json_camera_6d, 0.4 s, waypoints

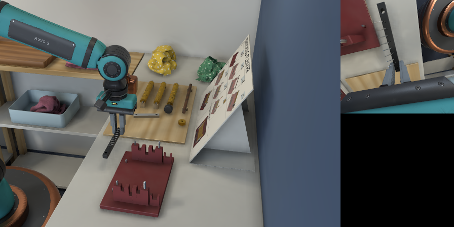R -161 50 1139, -2 85 52, -98 -11 14, 13. Camera 688, 2 -85 -52
{"arm": {"position": [-0.161, 0.050, 1.139], "rotation": [-0.182, 0.507, -0.843, -0.983, -0.114, 0.143], "gripper": 0.013}}

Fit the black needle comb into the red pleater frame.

{"arm": {"position": [-0.159, 0.088, 1.073], "rotation": [-0.182, 0.506, -0.843, -0.983, -0.114, 0.143], "gripper": 0.000}}
